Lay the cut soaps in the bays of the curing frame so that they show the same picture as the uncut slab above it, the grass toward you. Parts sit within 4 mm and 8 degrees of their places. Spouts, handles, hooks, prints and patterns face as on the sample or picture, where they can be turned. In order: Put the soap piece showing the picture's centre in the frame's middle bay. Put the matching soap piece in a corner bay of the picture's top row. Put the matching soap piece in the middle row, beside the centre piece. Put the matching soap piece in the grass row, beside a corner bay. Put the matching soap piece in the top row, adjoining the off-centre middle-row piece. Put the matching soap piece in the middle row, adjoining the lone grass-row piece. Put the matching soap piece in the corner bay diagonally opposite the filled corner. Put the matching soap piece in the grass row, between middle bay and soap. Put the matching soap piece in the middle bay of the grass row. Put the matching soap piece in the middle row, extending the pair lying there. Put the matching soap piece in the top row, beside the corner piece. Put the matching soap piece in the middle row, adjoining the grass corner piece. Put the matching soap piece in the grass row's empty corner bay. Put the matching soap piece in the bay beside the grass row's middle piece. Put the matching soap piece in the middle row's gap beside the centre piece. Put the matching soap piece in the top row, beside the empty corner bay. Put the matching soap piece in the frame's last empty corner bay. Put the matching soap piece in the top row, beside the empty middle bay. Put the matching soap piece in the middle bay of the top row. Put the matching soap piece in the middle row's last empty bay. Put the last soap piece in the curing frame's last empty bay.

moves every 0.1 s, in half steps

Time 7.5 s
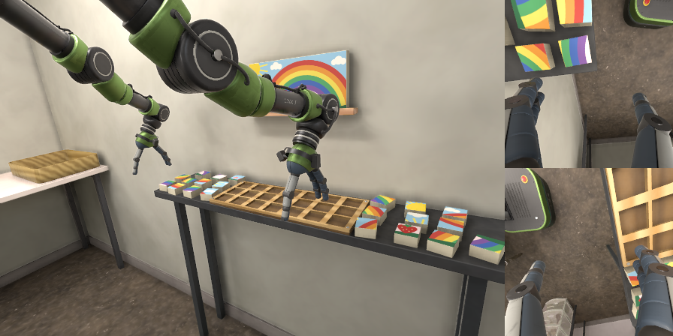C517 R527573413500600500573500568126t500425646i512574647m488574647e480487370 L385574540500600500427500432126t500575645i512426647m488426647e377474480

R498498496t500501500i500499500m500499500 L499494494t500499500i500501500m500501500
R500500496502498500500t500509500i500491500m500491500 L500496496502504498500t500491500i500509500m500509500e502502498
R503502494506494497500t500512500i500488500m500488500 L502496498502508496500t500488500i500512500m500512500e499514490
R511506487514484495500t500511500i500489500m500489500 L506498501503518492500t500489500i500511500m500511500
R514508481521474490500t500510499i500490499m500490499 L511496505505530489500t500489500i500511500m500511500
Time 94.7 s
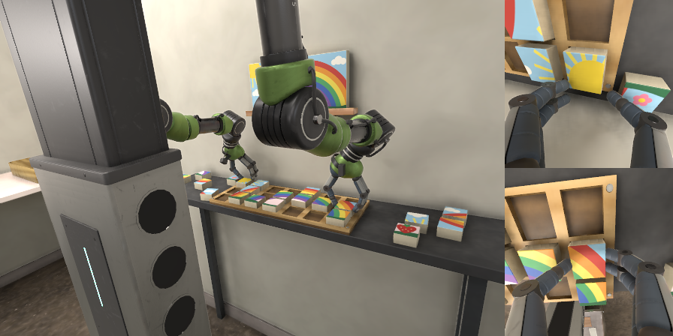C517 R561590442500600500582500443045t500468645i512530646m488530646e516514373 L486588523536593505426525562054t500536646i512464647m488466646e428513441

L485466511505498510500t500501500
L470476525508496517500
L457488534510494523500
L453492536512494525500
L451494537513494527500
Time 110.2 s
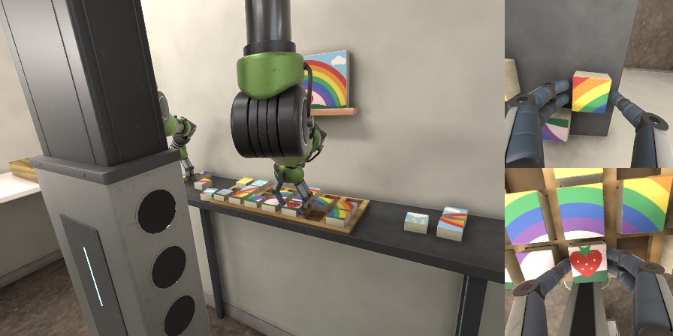C517 R523591449506599508582500442045t500469645i512531647m488531647e507513354 L412593553500600500419500559058t500538646i512463647m488463646e422510461

hold
hold
Rt500510498i500492498m500492498 Lt500496500i500504500m500504500
Rt500503500i500497500m500497500 Lt500495500i500505500m500505500
Rt500499500i500501500m500501500 Lt500495500
Rt500498500i500502500m500502500 Lt500495500i500505500m500505500
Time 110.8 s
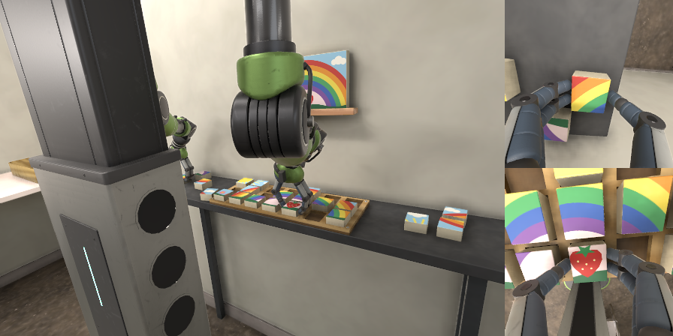C517 R523591449506599508582500442048t500467645i512532647m488532647e507513354 L412593553500600500419500559050t500534646i512468647m488467646e422509461

Rt500497500i500503500m500503500 Lt500494500i500505500m500505500
Rt500498500 Lt500499500i500505500m500505500
Lt500495498i500503499m500503499
Rt500498500m500502500 Lt500490497i500506498m500506498
R500498498 L500496498t500484496i500509498m500509498
R500486498t500497500 L500482498t500486497i500510498
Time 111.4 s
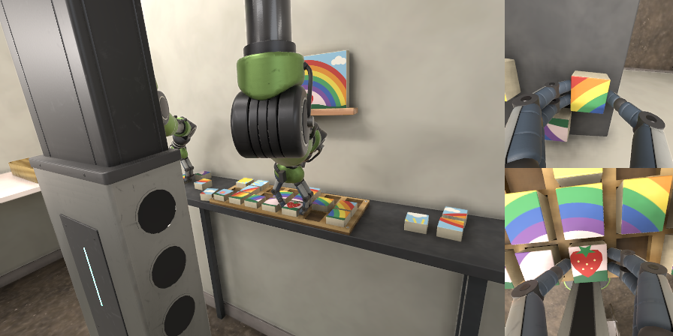C517 R523591449506599508582500442051t500466645i512534647m488534647e507513354 L412592553500600500419500559045t500531645i512469646m488469646e422509461

R502470498 L500464496m500510498
R504452496 L502444496502498500500i500511498m500511498
R509442493t500500501 L505430491502492500500
R525444486t500501500 L518432482504476500500
R544454478498502502500t500501500 L535442469506458499500
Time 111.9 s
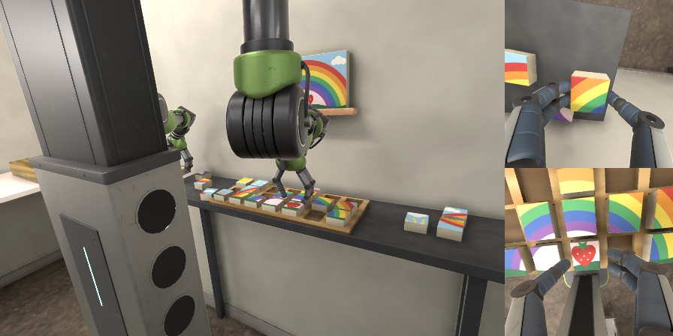C517 R525581447506599509582500442053t500464645i512534647m488535647e506512353 L413580552500600502415499552045t500531645i512469646m488469646e423511457

R567472468496502502500 L558464452512432497500
R587486462496502502500 L579482437515412493500
R602494454496502502500 L595494423519398486500
R610498452494502503500 L604498412522392480500
R614500447494502503500 L610498408524390474500
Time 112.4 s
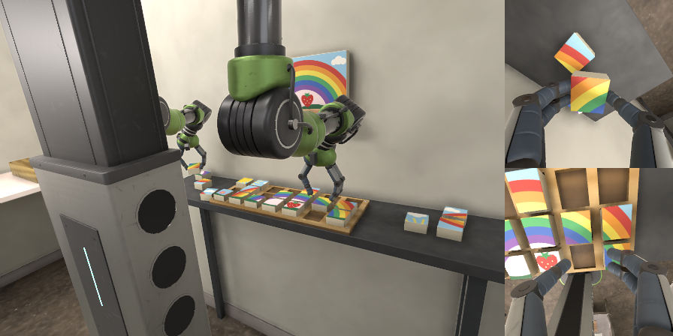C517 R545578439503600506581501441053t500465645i512534647m488535647e503513357 L432577538503598517401506486045t500531645i512469646m488469646e425513449

R614500447494502503500 L612500405523390466500
R616500447 L612500405522392456500
R616498447496502502500 L612502403520394450500
R616498449496502500500 L612500403507394447500
R614498447494502501500 L612500405495396448500
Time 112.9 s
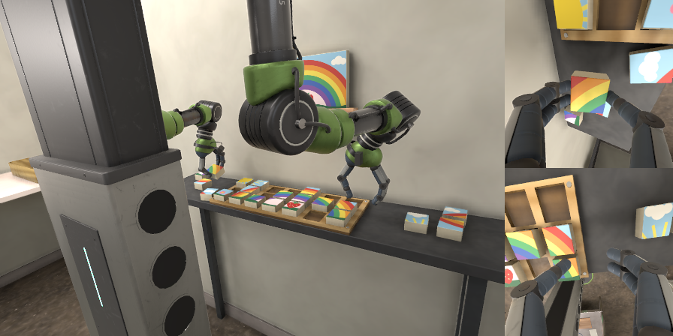C517 R570578428501600503580501440053t500465645i512534647m488535647e510514368 L457577518512592538448538424045t500531645i512469646m488469646e422514434

R614500449 L614498409480396456500
R614500449 L616500411468396463500
R614500449 L617498413463394469500
R614498449498502498500 L616498411464392475500
R612498450496502498500 L616498411470390481500
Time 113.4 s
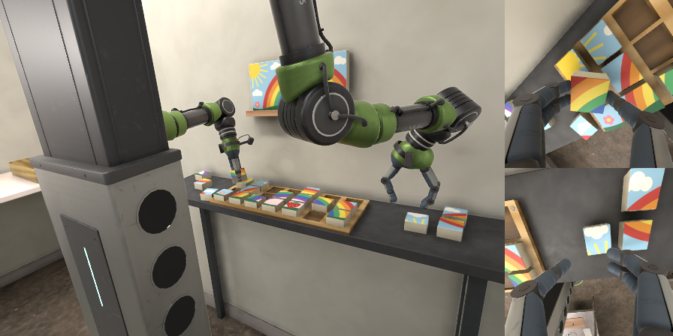C517 R596578417501600502579500439053t500465645i512534647m488535647e526513375 L481577499507596527527524407045t500531645i512469646m488469646e421514431

R608498450496502498500 L614498411474392484500
R594500455494502501500 L603502418481402488500
R577506465494502505500 L590506429485416491500
R554514475493500507500 L567520448489440495500
R535524485493500507500 L549530463494462499500
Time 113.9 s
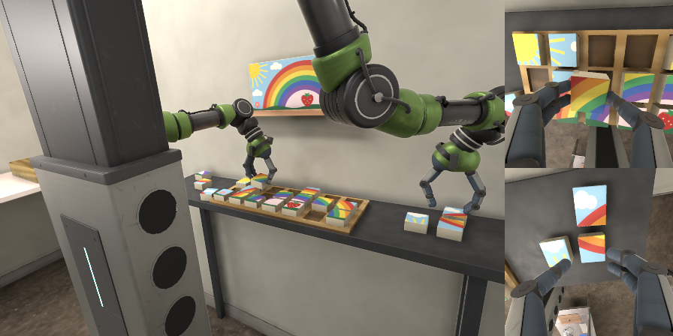C517 R614580409498600498579500438053t500465645i512534647m488535647e545508378 L501579483498599517579512440045t500531645i512469646m488469646e420514431

R517528492 L526536480
R506528497 L511534491
R498518498500500500500 L500522498500498498500
hold
hold
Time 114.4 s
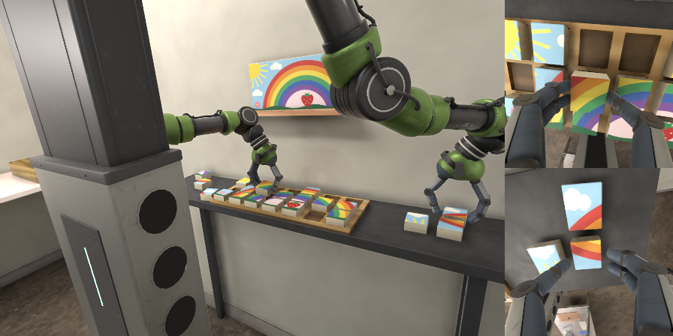C517 R615585408497600496579500438053t500465645i512534647m488535647e550506379 L504585482497599516582512444045t500531645i512469646m488469646e422514432

hold
hold
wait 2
R496496502
R494496503 L496500500
hold
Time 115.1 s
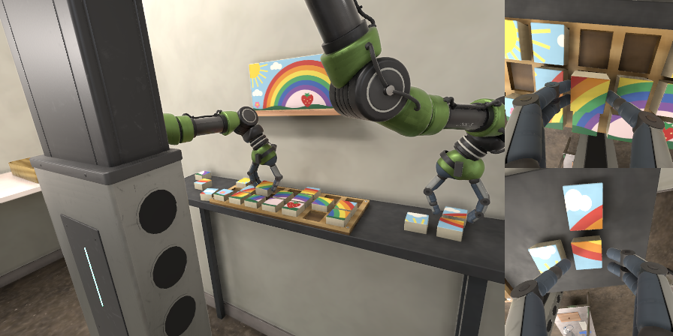C517 R615584408497600496579500438053t500465645i512534647m488535647e550506379 L504585482497599516582512444045t500531645i512469646m488469646e422514432

hold
hold
R496512500t500499500i500501500 L498510500
R492526503 L498520498
R492534503 L499522494
R496532500 L499516490
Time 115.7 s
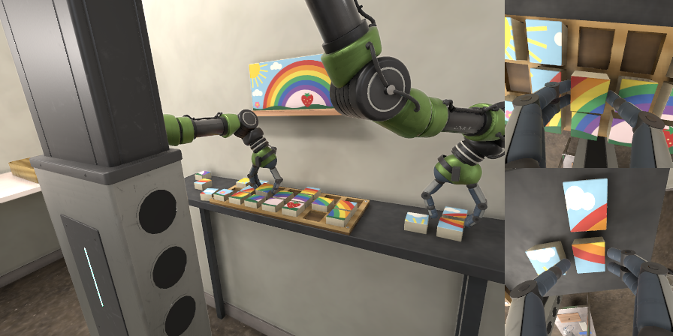C517 R614588409496600496579500438054t500464645i512535647m488535647e550505379 L503588482497599516582512444045t500531645i512469646m488469646e422514433

R498526500 L499510492492500499500
R498518498 L498510500484500495500
R496510498 L497510508475500494500
L495510511475500494500
R498500500 L497506508482500498500
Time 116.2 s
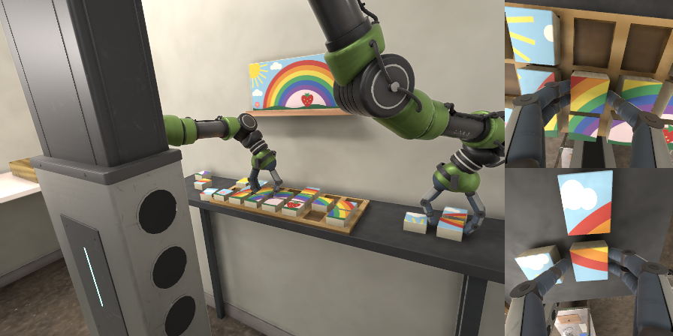C517 R614592409497600496579500438054t500464645i512535647m488535647e552505380 L503590482500600504582503443045t500531645i512469647m488469646e425514435

hold
hold
hold
Rt500504500i500496500m500496500 Lt500491498i500508498m500508498
Rt500505500i500495500m500495500 Lt500497500i500503500m500503500
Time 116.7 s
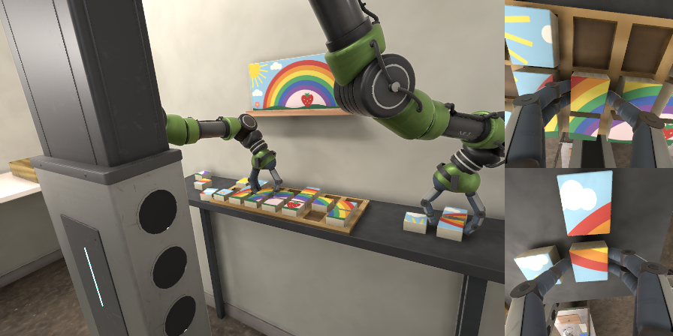C517 R614592409497600496579500438051t500466645i512534647m488534647e552505380 L504591482499600500582501443045t500531645i512469646m488469646e426514436

Ri500495500m500495500 Lt500501500i500499500m500499500
Rt500505500i500495500m500495500 Lt500502500i500497500m500497500
Rt500503499i500497499m500498499 Li500497500m500497500
Rt500508498i500494498m500494498
Rt500513497i500490498m500491498 Li500497500m500497500
Rt500513497i500490498m500490498 Lt500502500i500496500m500496500
Rt500513497i500490498 L496502500
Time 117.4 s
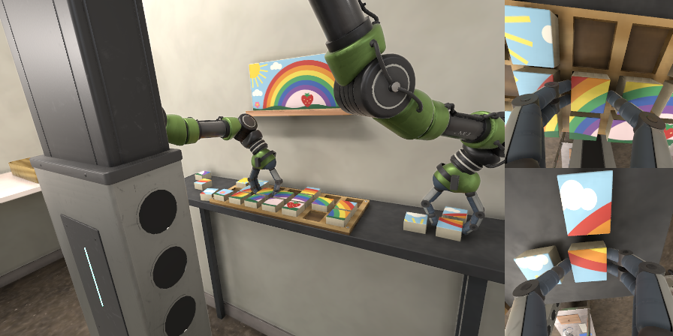C517 R614593409497600496579500438045t500469645i512531646m488531646e552505380 L504590482499600500582501443047t500533645i512468646m488468646e426514436

Ri500489498m500490498 Li500496500m500496500
R498494500 L496500500i500495501m500495501
R498482500 L498486500t500503500
R498466500502500498500 L498470500i500494501m500494501
R496444500507498489500 L494450501i500495500
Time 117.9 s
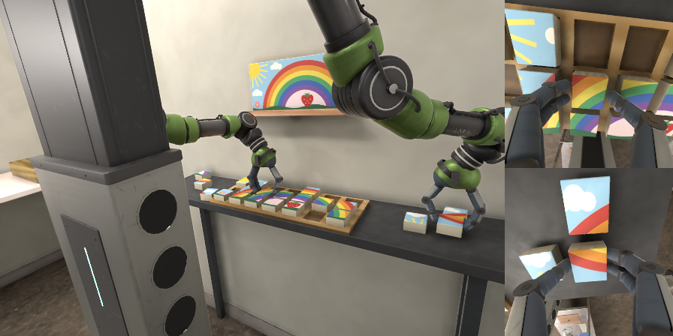C517 R615589409497600497579500438045t500469645i512531646m488531646e551505379 L504588482499600500582501443054t500535645i512464647m488464647e426514436

R490430501512492479500 L490436501i500500499m500500499
R481430508517476470500 L478438506500498500500t500499500i500502499m500503499
R469442517519458466500 L465448509502494500500i500503500
R457464530517432462500 L447470517502492500500m500502500
R446482543512412459500 L434484522502490500500t500500501
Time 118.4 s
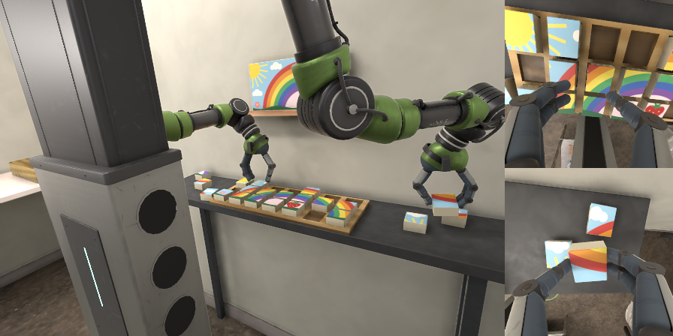C517 R610577413519597512592486463045t500469645i512531646m488531646e534511376 L497577484500600501584501446052t500535645i512466647m488466646e422514433

R433496554506398457500 L424496527502490498500
R425498563502394460500 L416498528502490498500
R424500565495394464500 L414500526502490500500
R424498567489394469500 L412498526502490500500
R424498567482394474500 L414500526502490500500t500500499
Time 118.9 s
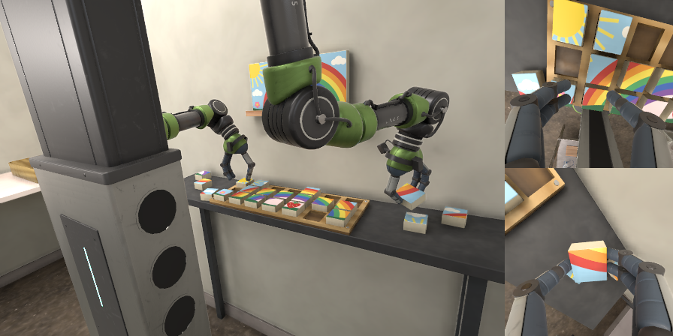C517 R595577427529591531584461538045t500469645i512531646m488531646e520514373 L479576490501600502588500452052t500535646i512466647m488466646e417514426

R426498567478392478500 L414500528502490500500
R426498567474392480500 L414500528504490500500
R426498567474392482500 L414500528504490500500
R426498569474392484500 L414500526502488500500
R426498569474392484500 L418500526502488500500
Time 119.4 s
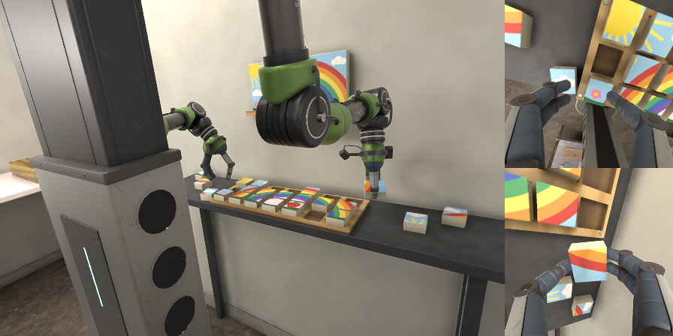C517 R578577442516594531522466591045t500469645i512531646m488531646e517514375 L461577497502600504591500460052t500535645i512466647m488466646e417513420

R426498569477392486500 L428502523502490500500
R426498569479390486500 L440506520502492500500
R428498569482390484500 L457516512
R428498565484392483500 L471524509502496502500
R435502558489404485500 L484530503
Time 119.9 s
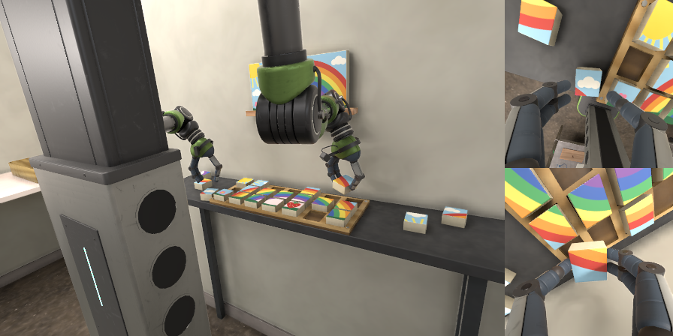C517 R562577457504597524443482580045t500469645i512531646m488531646e516514378 L450580500502600505593500464052t500535645i512466647m488466646e419513419

R444506551491418489500 L494528501
R457518538493442493500 L498520498500500500500
R470528527496464496500
R483536514498484500500
R492534505
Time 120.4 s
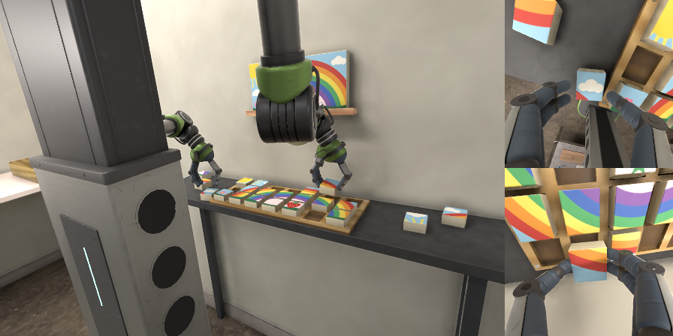C517 R555582464500598520418488557045t500469645i512531646m488531646e516513381 L449583501502600505593500464052t500535645i512466647m488466646e420513420

R496524500
R498510498500500500500
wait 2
L500498498
hold
R502498496 L502498498
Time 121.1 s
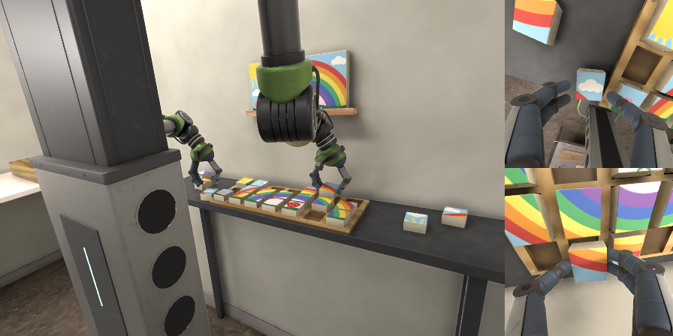C517 R555585465500598520418488556045t500469645i512531646m488531646e516513382 L449583500502600505593500464052t500535645i512466647m488466646e419513420

L502498496
R502500496
hold
hold
hold
R500510498 L497506494t500503500i500497500m500497500
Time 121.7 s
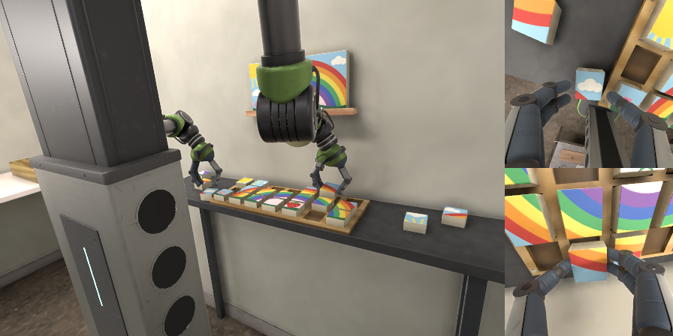C517 R555585464500598520418488557045t500469645i512531646m488531646e516513381 L450583500502600505593500464052t500535645i512466647m488466646e419513419

R500522496 L495512490
R501524492 L495520490
R501516488 L497524494
R501508492494500499500 L500528496
R498508498484500495500 L500530498
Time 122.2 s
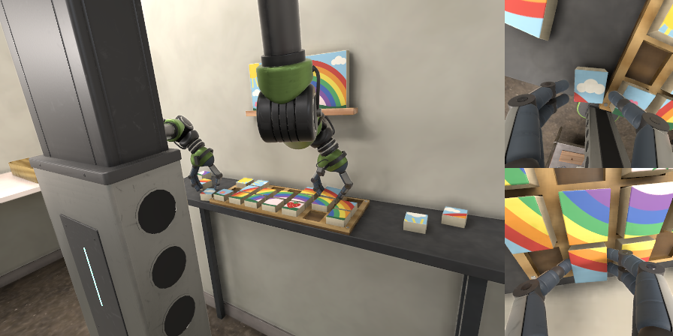C517 R555589463500598519418490557045t500469645i512531647m488531646e516513382 L449588499502600505593500464057t500538645i512463647m488463646e419513419

R497510506475500494500 L500526498
R497510508474500496500 L498520500
R496506504482500498500
R498502500
hold
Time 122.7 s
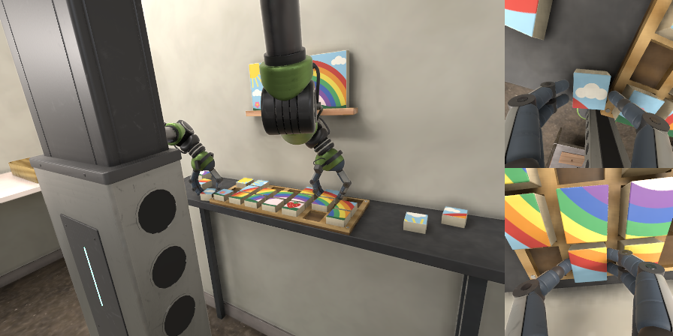C517 R555590464503600505418499557045t500469645i512531647m488531646e518511391 L449591499502600505593500464058t500538645i512463647m488463646e420513420

hold
hold
Rt500510498i500492498m500492499 Lt500496500i500504500m500504500
Rt500503500i500497500m500497500 Lt500495500i500505500m500505500
Rt500499500i500501500m500501500 Li500505500
Rt500498500i500502500m500502500 L500500498t500495500i500505500m500505500
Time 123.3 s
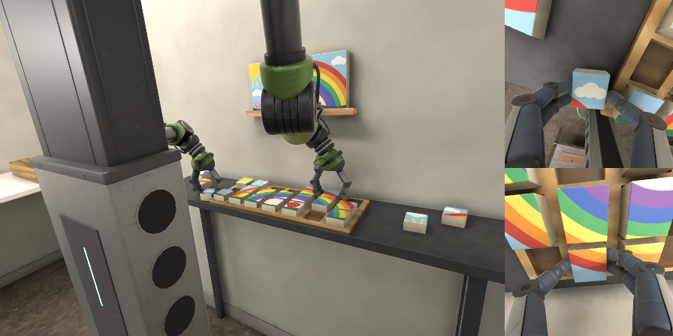C517 R555590464503600505418499557047t500467645i512531647m488532646e518511391 L449591499502600505593500464050t500534645i512468647m488468646e420513420

Rt500498500i500503500m500503500 Lt500496500i500505500m500505500
Lt500501500i500505500m500505500
Ri500503500 Lt500497500i500502500m500502500
Ri500504500 Lt500492499i500506499m500505499
Rm500503500 Lt500486497i500508498m500508498
Ri500505500 Lt500486497i500509498
R496498500m500503500 L498498498t500485497i500511498m500510498
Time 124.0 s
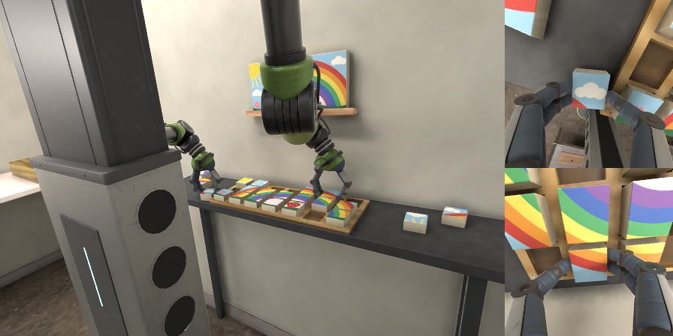C517 R555590464503600505418499557050t500466645i512532646m488533646e518511391 L449591499502600505593500464045t500532645i512470647m488470646e420513420

R498486500i500505500m500503500 L498486500t500486497i500511497
R498472498m500503500 L498470500
R502454496502500500500i500505501 L500452498
R505442493i500501500m500499500 L506440495
R517444486504500498500t500499500i500499500 L521442488502502500500
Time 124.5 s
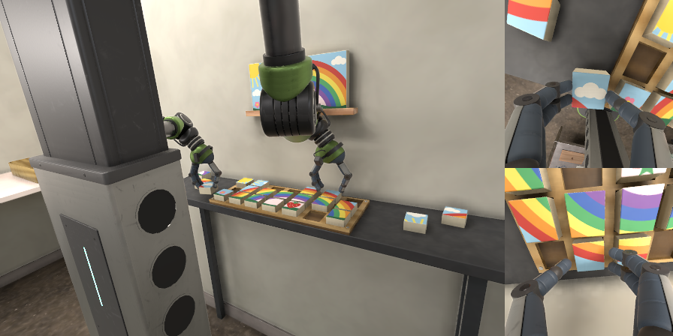C517 R556583464503600506418499557053t500466645i512537647m488535646e517512389 L450583499502600505593500464045t500532645i512470647m488470647e419513418

R530454479504502498500i500498500 L539452482
R545472470504502498500i500498500 L562470474502504500500
R559486462504502498500 L583484468502506502500
R568496458504502496500 L603494460504508502500
R574500453504502496500 L614498455504508500500
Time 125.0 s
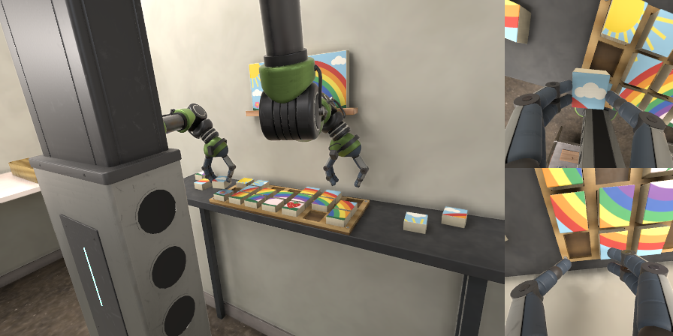C517 R567578457505599509419499558053t500465645i512535647m488534646e518513383 L466578493501600507592502461045t500532645i512470647m488470647e415513417

R576500451504502496500 L618500451504506500500
R578498449504504496500 L620500451504506500500
R578498451 L622500451504506500500
R578498451 L624498452504508498500
R578500451500502498500 L624500452504508498500
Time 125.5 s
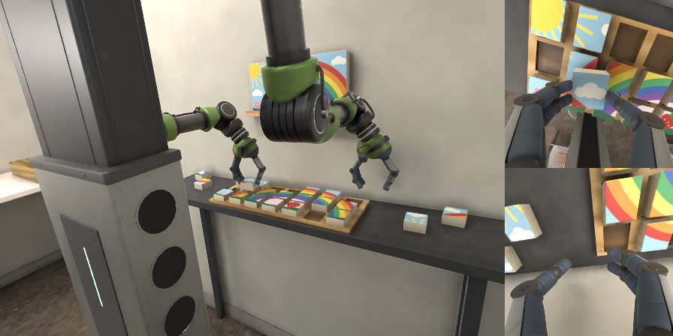C517 R584578447507599510420499560053t500465645i512535647m488534646e519513380 L492578483501599510590504456045t500532645i512470647m488470647e414513424

R578500451498502498500 L622498453506506499500
R576500451496504500500 L622498453504506500500
R576498451 L622498453504506500500
R576498451 L622498453504508500500
R578498453498502500500 L622498453504508500500
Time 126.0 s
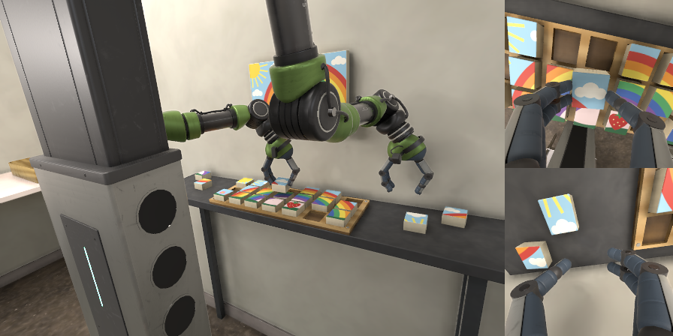C517 R602578436506599509421499561053t500465645i512535647m488534646e523513381 L519579473500599514587507452045t500532645i512470647m488470647e425514434

R578498451 L622498453504508500500
R576498451498504500500 L620498453504506500500
R574498451 L620498453504506500500
R572498455500504498500 L620498453504506500500
R563500460 L620496453504508500500
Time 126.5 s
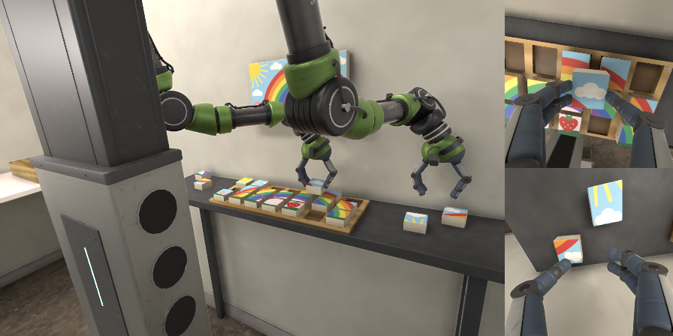C517 R618578426506600508423500563053t500465645i512535647m488534646e531511383 L546579463500599517585509448045t500532645i512470647m488470647e446510439

R551504467 L616496453504508500500
R534516475 L605498458504506500500
R523524484 L589500464504506500500
R509528491 L566510474502504500500
R502526496 L544518480502504500500
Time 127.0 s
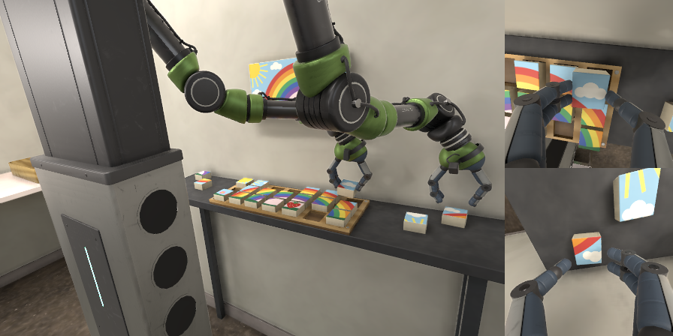C517 R625583422506600508423500563053t500465645i512535647m488534646e536510384 L567580455500598520582512444045t500532645i512470647m488470647e469501440

R496518500 L521524490
L508522495
R496500500 L500514498
hold
hold
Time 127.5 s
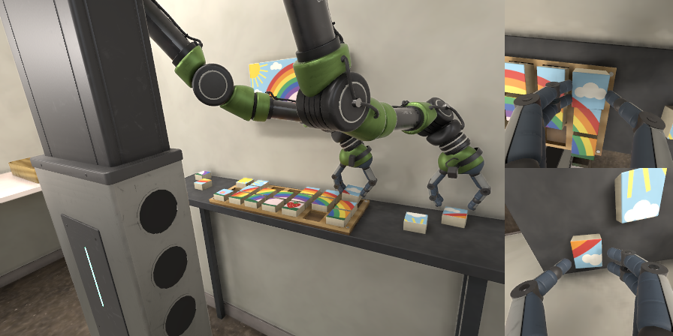C517 R625585422506599508423500564053t500465645i512535647m488534646e536510384 L570584454500598520582512444045t500532645i512470647m488470647e475497440

hold
hold
hold
L496498500
R496496500 L494498501
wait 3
R500512502t500497500i500502500m500503500 L498510500
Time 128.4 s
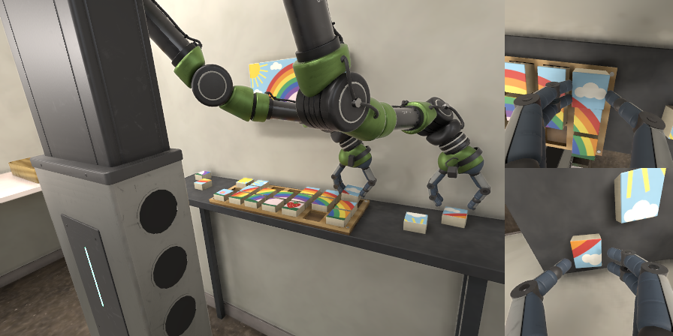C517 R625585422506599508423500564053t500465645i512535647m488534646e536510384 L569584454500598520582511444045t500532645i512470647m488470647e474498440

R502528502 L498520498498500500500
R502536502 L499520494
R500534500502502500500 L499514490
R498526500 L499508492494500497500
R496518500 L494508501486500495500
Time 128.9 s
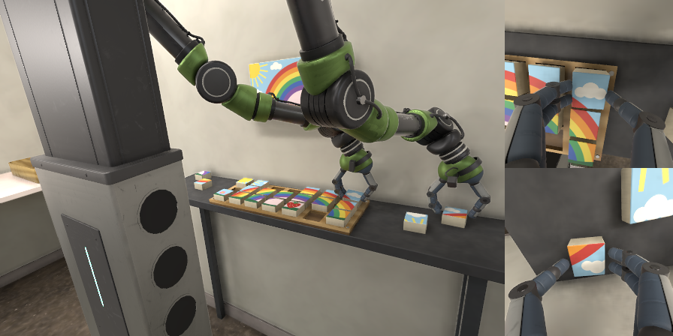C517 R626591422506599508423499564057t500462645i512536647m488537646e538509385 L570588453500598519582511443045t500532645i512470647m488470647e477496440

R496508500 L493508507481500492500
L493508511479500492500
hold
hold
hold
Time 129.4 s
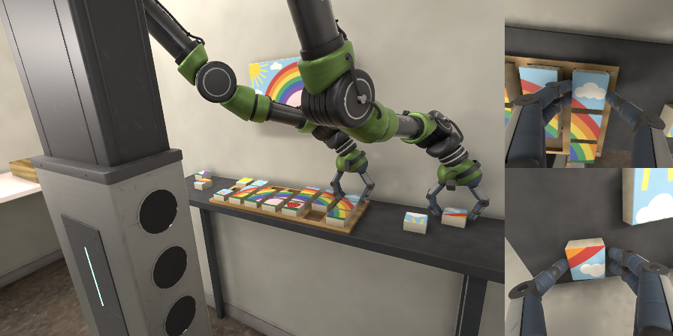C517 R626593422506599508423500564058t500462645i512536647m488537646e539509386 L569589454504600507582500443045t500532645i512470647m488470647e476496444

R498498498
hold
Rt500504500i500496500m500496500 Lt500490498i500508498m500509498
Rt500505500i500495500m500495500 Lt500497500i500503500m500503500
Ri500495500 Lt500501500i500499500m500499500
Rt500505500i500495500m500495500 Lt500502500i500498500m500498500
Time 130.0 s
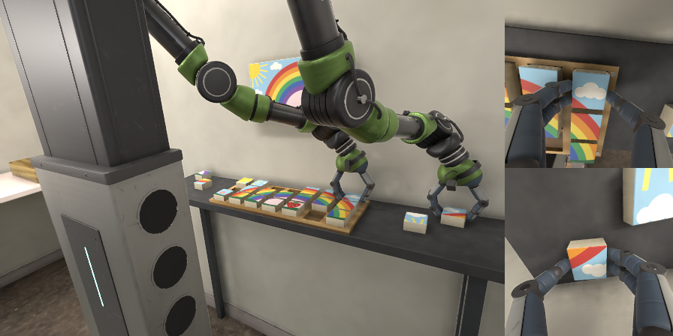C517 R626593422506599508423499564049t500466645i512532647m488533646e539509386 L569589454504600507582501443048t500533645i512469647m488469647e476496444

Rt500505500i500495500m500495500 Lt500502500i500497500m500497500
Rt500499500i500499500
Rt500503500i500497500m500498500 Lt500501500
Rt500508498i500494498m500495499 Lm500497500
Rt500515496i500490497m500492498
Rm500491498 Li500498500m500497500
R498496500i500489498m500490498 L496496500m500496500
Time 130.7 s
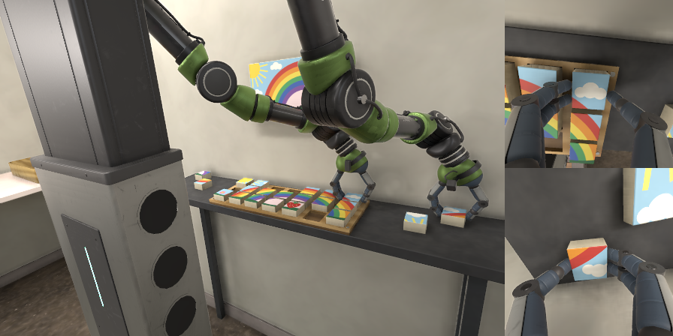C517 R626593422506599508423499564045t500469645i512531646m488531646e539509386 L569590454504600507582501443051t500535645i512467647m488468646e476496444

R498484500 L496486500
R496468500 L496472500
R494450501t500512498 L494456503
R490438503 L488444505m500499500
R481442510 L471448513m500501500
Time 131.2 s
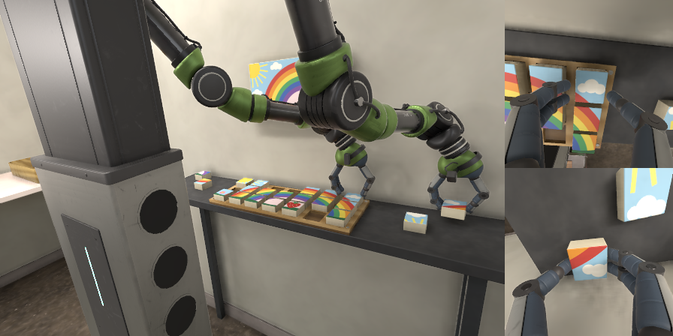C517 R625586423507599509423500564045t500469645i512531647m488531646e536510384 L569584455504600507582501443053t500535645i512466647m488464646e472499443

R468450519502500500500 L456456524498500502500
R449468531502498502500 L431474538498502502500
R432484542504498502500 L414484550496502502500
R417494554 L397496558
R405498559504498500500 L391496564496502502500
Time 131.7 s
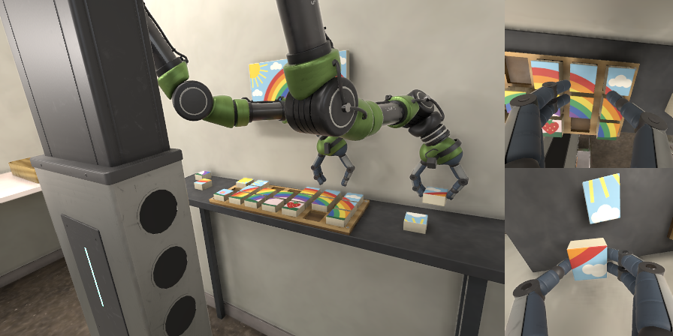C517 R615580430506599510423498563045t500469645i512531647m488531646e529512383 L554578463503600505582500442053t500535645i512465647m488465646e457506444

R401498561504498500500 L386500567
R399498559506498499500 L386498567498502502500
R401498561506498499500 L385500565498502502500
R399498561506498499500 L386498567498502502500
R399498561506498499500 L386500567498502502500
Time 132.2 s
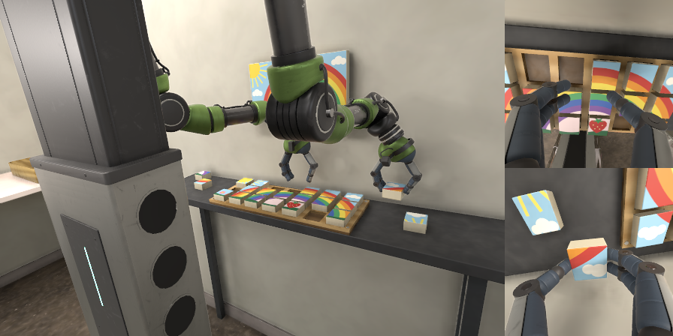C517 R593580443507599514422497562045t500469645i512531647m488531646e521513380 L530578478503600503581500441053t500535645i512465647m488465646e440512443

R399498561506498501500 L386500567498502504500
R401498561506496501500 L388500567
R401498561 L388498567498502504500
R401498561502498504500 L386498567
R401498561502498504500 L385498565496502502500
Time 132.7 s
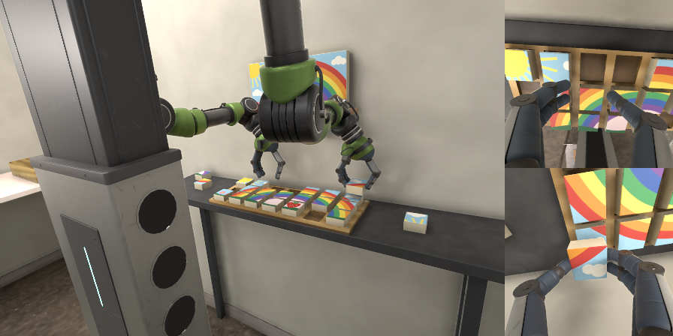C517 R572579457507598517421495561045t500469645i512531647m488531646e517513381 L505578493501600502580500440053t500535645i512465647m488465646e430513441

R401498561502498504500 L385500565
R401498561 L387500565498502502500
R401498563504498502500 L388500567498502504500
R401498561 L388498567
R401498561504496502500 L388498567498502504500
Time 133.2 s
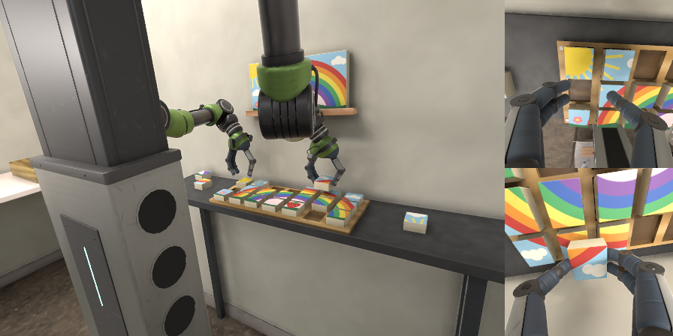C517 R550579471505598519420493560045t500469645i512531647m488531646e516512387 L480578507500600499579500439053t500535645i512465647m488465646e426513442

R401498561 L388498567498502504500
R401498561504496502500 L388500567
R401498561504498502500 L388500567498502504500
R403498561504498502500 L389498564
R405498559504498502500 L393498562496502504500
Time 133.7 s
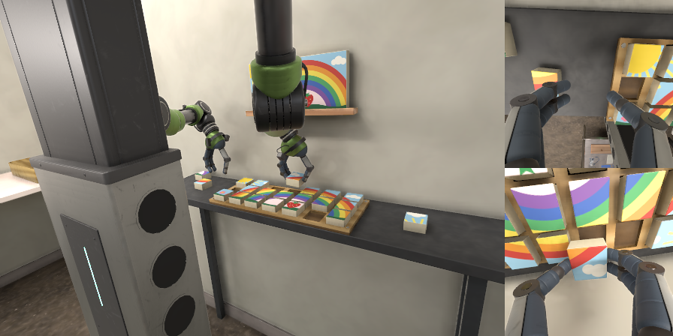C517 R529579485505598522419491558045t500469645i512531647m488531646e512510398 L456578522499600498578500438053t500535645i512465647m488465646e425512450

R414500552504498502500 L406500553
R426504543504498502500 L422506545
R445512533 L444514529
R462518522 L466524519500502502500
R479522510 L483528508
